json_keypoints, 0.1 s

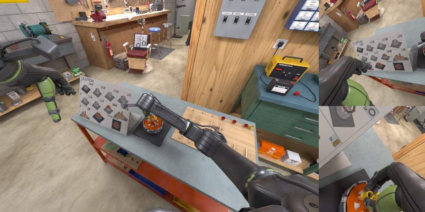R 595 -58 131, 0 -2 -100, 98 -18 0, 11, tips 15 33 124, 24 57 125, 6 60 125, -10 43 56, -22 42 51. L 424 194 426, 0 -1 -100, -100 0 0, 96, tips 15 12 123, 21 -106 124, 4 -106 125, -13 -107 122, -28 -104 102. Base. Camera 105 -17 656, 72 -17 -67, -22 -97 0
{"right": {"points": [594.9, -55.1, 251.3, 579.6, -55.0, 131.3, 609.7, -60.7, 131.4], "thumb": [14.5, 32.5, 123.6], "index": [24.0, 56.8, 124.9], "middle": [5.9, 59.7, 124.9], "ring": [-10.2, 42.9, 55.9], "little": [-22.0, 41.8, 50.8]}, "left": {"points": [424.3, 194.4, 546.4, 365.9, 193.8, 426.7, 481.9, 193.8, 426.2], "thumb": [15.0, 12.0, 123.1], "index": [21.1, -105.6, 124.2], "middle": [4.0, -106.2, 125.3], "ring": [-12.6, -106.9, 121.5], "little": [-28.2, -104.4, 102.2]}, "base": [0.0, 0.0, 0.000]}

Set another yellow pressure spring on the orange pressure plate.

{"right": {"points": [596.2, -52.1, 237.8, 585.5, -55.9, 117.9, 605.2, -59.6, 117.9], "thumb": [14.5, 39.1, 121.7], "index": [23.3, 54.0, 123.9], "middle": [5.8, 55.6, 123.1], "ring": [-10.3, 43.1, 55.7], "little": [-21.7, 41.8, 50.7]}, "left": {"points": [424.6, 194.9, 546.3, 366.1, 194.3, 426.5, 482.1, 194.3, 426.1]}, "base": [0.0, -0.1, 0.000]}
